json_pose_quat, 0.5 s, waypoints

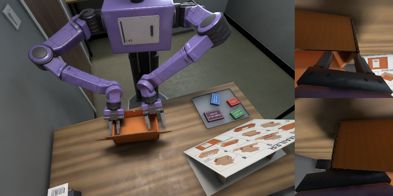R 533 -156 869, 63 -9 -77, -9 98 -19, 21. L 517 57 887, 59 17 -79, -9 98 15, 65. Base. Camera 839 37 1579, -57 -2 -82, 3 100 -5
{"right": {"position": [0.533, -0.156, 0.869], "rotation": [0.332, -0.074, 0.938, -0.073], "gripper": 0.021}, "left": {"position": [0.517, 0.057, 0.887], "rotation": [0.315, -0.017, 0.945, 0.085], "gripper": 0.065}, "base": [0.000, 0.000, 0.000]}

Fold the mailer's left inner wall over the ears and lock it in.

{"right": {"position": [0.534, -0.155, 0.862], "rotation": [0.336, -0.076, 0.936, -0.078], "gripper": 0.019}, "left": {"position": [0.518, 0.058, 0.886], "rotation": [0.329, -0.009, 0.939, 0.102]}}
